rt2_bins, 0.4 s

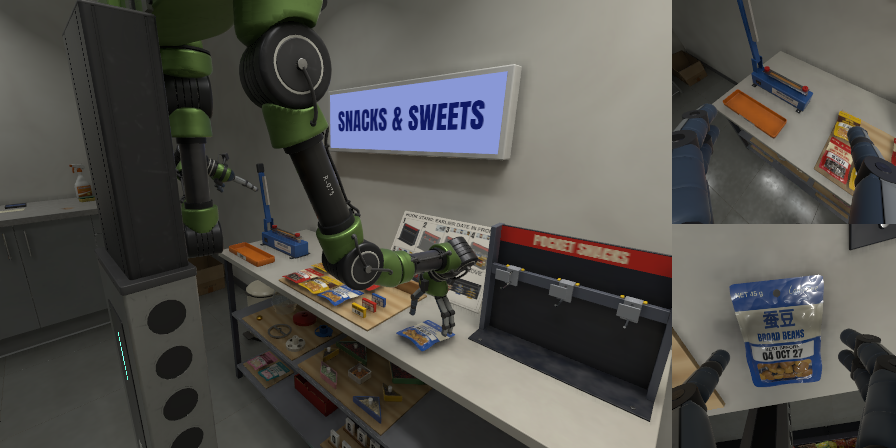R 542 -249 56, -6 0 -100, -15 -99 1, 112, tips 0 -65 146, 12 64 147, -12 64 147. L 340 499 390, 71 41 -57, 50 -87 0, 126, tips 0 75 145, 12 -74 147, -12 -74 147. Base. Camera -251 -698 591, 66 71 -26, 73 -68 -1

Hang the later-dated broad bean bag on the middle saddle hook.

0 121 130 106 129 128 129 40 128 129 128 128 127 128 128 126 128 128 128 128 128 128 128 0 128 128 128 128 128 128 128 128 128 128 128 128
